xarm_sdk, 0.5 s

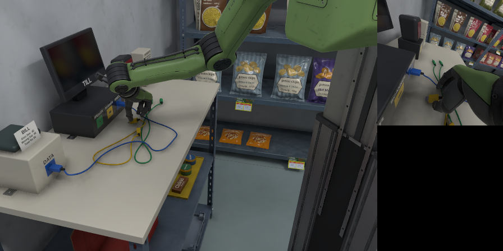R 334 -530 34, 11 -21 -97, -82 -58 3, 30, tips 15 24 124, 24 70 125, 6 69 125, -10 40 66. Base. Camera 496 444 539, -30 -82 -49, -94 34 0
arm.set_servo_cartesian([333.8, -530.2, 34.2, 178.2, -13.6, -54.3])
arm.set_gripper_position(265)
arm.move_thumb(15.4, 24.4, 124.2)
arm.move_index(23.9, 69.6, 125.1)
arm.move_middle(6.2, 69.2, 124.8)
arm.move_ring(-10.2, 39.9, 66.4)
base.move(0.0, 0.0, 0.0)

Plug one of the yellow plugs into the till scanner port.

arm.set_servo_cartesian([339.7, -535.2, 31.8, 175.7, 2.6, -42.4])
arm.set_gripper_position(263)
arm.move_thumb(15.3, 24.6, 124.2)
arm.move_index(23.6, 69.9, 124.9)
arm.move_middle(6.2, 69.6, 124.9)
arm.move_ring(-10.2, 39.9, 66.5)
